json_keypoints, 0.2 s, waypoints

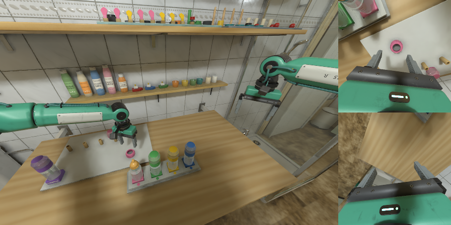R 581 -363 1168, 0 0 -100, 47 88 0, 110. L 564 239 971, -1 0 -100, 23 97 0, 71. Base. Camera 145 2 1458, 83 2 -55, 3 -100 0
{"right": {"points": [581.1, -363.0, 1287.7, 550.5, -420.2, 1167.7, 611.5, -305.5, 1167.8]}, "left": {"points": [565.4, 238.7, 1091.0, 574.8, 283.3, 971.0, 553.5, 194.5, 971.0]}, "base": [0.0, 0.0, 0.000]}

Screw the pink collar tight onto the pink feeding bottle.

{"right": {"points": [581.1, -363.1, 1287.8, 550.5, -420.4, 1167.7, 611.5, -305.6, 1167.8]}, "left": {"points": [568.3, 244.5, 1060.1, 574.8, 289.9, 940.2, 561.3, 199.6, 940.0]}, "base": [0.3, 0.0, 0.000]}
